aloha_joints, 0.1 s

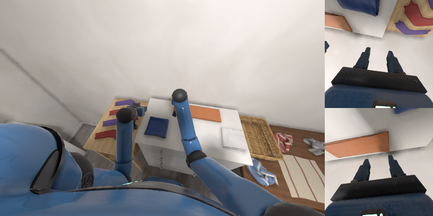R joints -28 28 101 -18 -103 21, 610 -12 573, 50 -7 -86, 4 100 -6, 53. L joints 5 -2 139 3 -89 -3, 512 235 595, 75 0 -67, 0 100 0, 48. Torso joints 797. Base. Head 11 52. Camera 105 11 1154, 61 13 -78, 20 -98 0
[0.083, -0.034, 2.433, 0.061, -1.559, -0.051, 0.52, -0.489, 0.489, 1.759, -0.313, -1.795, 0.368, 0.56, 0.797, 0.000, 0.000, 0.000, 0.200, 0.900]

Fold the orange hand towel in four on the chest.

[0.088, -0.034, 2.432, 0.065, -1.558, -0.053, 0.52, -0.492, 0.491, 1.755, -0.314, -1.794, 0.369, 0.56, 0.797, 0.000, 0.000, 0.000, 0.201, 0.900]
